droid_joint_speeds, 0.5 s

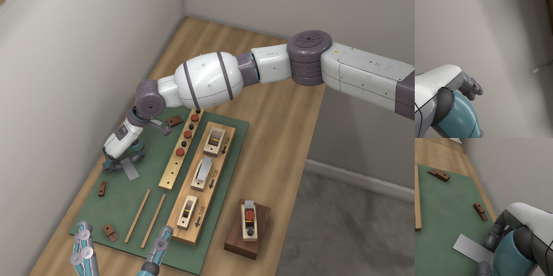R joints 82 31 -83 64 91 -43 -27, 858 -111 12, 0 0 -100, 61 80 0, 14, tips 24 34 134, 26 82 135, 9 54 93. L joints 18 30 11 131 68 -38 76, 610 221 428, 33 -93 17, -94 -34 1, 119, tips 22 14 152, 30 -130 154, 6 -130 154. Torso joints 535. Base. Camera 369 444 1130, 22 -54 -81, -92 -38 1

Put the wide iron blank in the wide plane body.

[0.00, 0.00, 0.00, 0.00, 0.00, 0.00, 0.00, 1.00, 0.002, 0.013, -0.006, 0.003, -0.012, -0.006, 0.000, -0.002, -0.008, 0.00, 0.00, 0.00, 0.00, 0.00, 0.00, 0.00, 0.00, 0.000, 0.000, 0.000, 0.000, 0.000, 0.000, 0.000, 0.000, 0.000, 0.000, 0.000, 0.000, 0.000]
